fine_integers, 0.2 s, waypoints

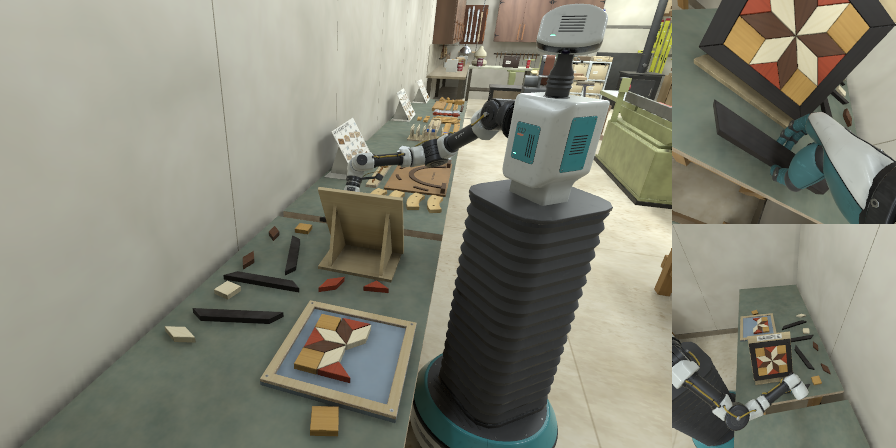R 398 -486 56, 0 0 -100, 64 77 0, 30, tips 15 24 124, 24 69 125, 6 69 125, -10 41 57, -21 40 52. Base. Camera 1004 859 745, -33 -84 -43, -93 36 1
39767,-48582,5578,10631,29553,-46,2975,1528,2397,12408,2362,6876,12514,595,6868,12510,-953,4065,5744,-2107,3975,5227,0,0,0

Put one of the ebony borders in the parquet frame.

40281,-48212,11083,10971,29428,-16,1523,1609,3757,12064,2290,6218,12371,567,6173,12296,-1004,4114,5698,-2089,4022,5188,-2,-4,2
